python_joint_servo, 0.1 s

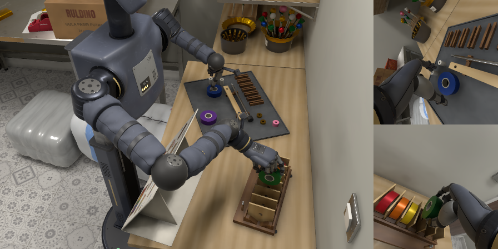R joints 79 22 -106 103 21 -73 99, 577 -18 176, 26 1 -97, 97 4 26, 45, tips 14 6 124, 15 88 126, 6 45 63, -10 43 56, -22 42 51. L joints -48 49 16 128 16 -106 108, 170 493 74, -25 -3 -97, 10 -100 1, 92, tips 15 6 125, 24 -101 125, 7 -101 125, -10 -40 66, -21 -39 59. Torso joints 845. Base. Camera 698 -834 1170, -33 64 -69, 90 43 -4
right.servo_j([1.382, 0.388, -1.844, 1.791, 0.365, -1.278, 1.721])
right.gripper.move(0.045)
right.move_thumb(0.014, 0.006, 0.124)
right.move_index(0.015, 0.088, 0.126)
right.move_middle(0.006, 0.045, 0.063)
right.move_ring(-0.010, 0.043, 0.056)
right.move_little(-0.022, 0.042, 0.051)
left.servo_j([-0.838, 0.850, 0.284, 2.231, 0.278, -1.857, 1.879])
left.gripper.move(0.092)
left.move_thumb(0.015, 0.006, 0.125)
left.move_index(0.024, -0.101, 0.125)
left.move_middle(0.007, -0.101, 0.125)
left.move_ring(-0.010, -0.040, 0.066)
left.move_little(-0.021, -0.039, 0.059)
torso.move(0.845)
base.move(0.000, 0.000, 0.000)

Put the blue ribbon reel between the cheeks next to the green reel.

right.servo_j([1.383, 0.388, -1.843, 1.792, 0.365, -1.279, 1.721])
right.gripper.move(0.030)
right.move_thumb(0.016, 0.021, 0.124)
right.move_index(0.016, 0.073, 0.125)
right.move_ring(-0.010, 0.042, 0.056)
right.move_little(-0.021, 0.041, 0.051)
left.servo_j([-0.813, 0.841, 0.239, 2.190, 0.254, -1.831, 1.885])
left.gripper.move(0.093)
left.move_thumb(0.015, 0.007, 0.125)
left.move_index(0.023, -0.101, 0.126)
left.move_little(-0.022, -0.040, 0.059)
